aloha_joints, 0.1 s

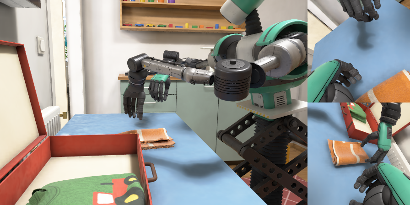R joints 66 66 -53 132 74 -65 11, 442 -121 140, 0 0 -100, 64 77 0, 23, tips 15 28 124, 21 65 125, 4 65 125, -13 66 121, -28 68 109. L joints 82 28 -67 83 86 -75 -35, 564 29 97, -2 12 -99, -13 98 12, 55, tips 15 -11 124, 21 -82 125, 4 -82 125, -13 -82 122, -28 -84 110. Torso joints 159. Base. Camera 630 948 304, -13 -98 -17, -99 13 1
[1.439, 0.496, -1.169, 1.441, 1.509, -1.301, -0.604, 0.58, 0.015, -0.011, 0.124, 0.021, -0.082, 0.125, 0.004, -0.082, 0.125, -0.013, -0.082, 0.122, -0.028, -0.084, 0.110, 1.155, 1.144, -0.918, 2.297, 1.296, -1.134, 0.188, 0.24, 0.015, 0.028, 0.124, 0.021, 0.065, 0.125, 0.004, 0.065, 0.125, -0.013, 0.066, 0.121, -0.028, 0.068, 0.109, 0.159, 0.000, 0.000, 0.000]

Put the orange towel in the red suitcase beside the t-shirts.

[1.430, 0.476, -1.192, 1.432, 1.481, -1.298, -0.596, 0.58, 0.015, -0.012, 0.124, 0.021, -0.082, 0.125, 0.004, -0.082, 0.125, -0.013, -0.082, 0.122, -0.028, -0.085, 0.110, 1.155, 1.143, -0.918, 2.297, 1.295, -1.134, 0.188, 0.23, 0.015, 0.028, 0.125, 0.021, 0.066, 0.125, 0.004, 0.065, 0.125, -0.013, 0.066, 0.121, -0.028, 0.068, 0.109, 0.159, 0.000, 0.000, 0.000]
